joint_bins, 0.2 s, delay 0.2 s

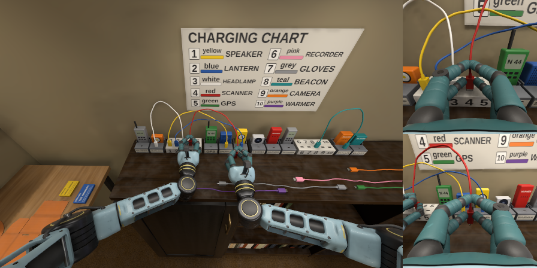R joints 34 44 -79 114 128 71 11, 533 -135 109, 100 0 0, 0 -100 0, 0, tips 18 -2 130, 19 7 131, -19 12 130, -19 -10 130. L joints 38 19 -74 81 124 61 14, 626 50 78, 100 -1 3, -1 -100 1, 0, tips 19 4 131, 19 -5 132, -19 -13 131, -19 13 131. Torso joints 870. Base. Head 0 43. Camera 135 -1 576, 73 0 -68, 0 -100 0

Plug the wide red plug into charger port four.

128 128 128 128 128 128 128 0 128 128 128 128 128 128 128 128 128 128 128 128 128 127 128 126 127 128 130 0 128 128 128 128 128 128 128 128 128 128 128 128 128 128 128 128 128 128
